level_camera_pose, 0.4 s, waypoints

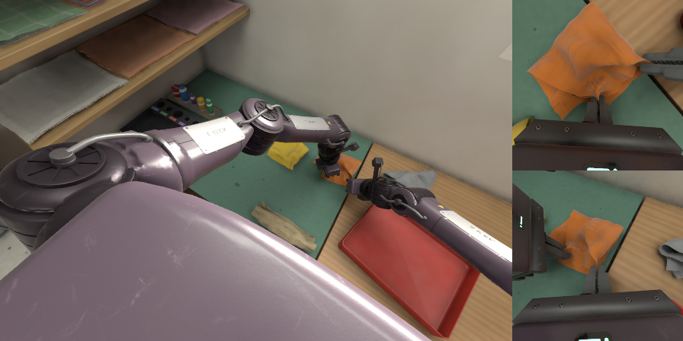R 365 699 360, 2 80 60, 100 -1 -2, 3. L 289 731 417, 24 97 4, 15 1 -99, 2. Base. Head 35 59. Camera 747, 0 86 51, 100 0 0
R591675340502580560600499498003 L572683354524597504515501401002 B500500500 E500500

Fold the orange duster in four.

R591675341502580560600499498003 L572683355524597504515501401003
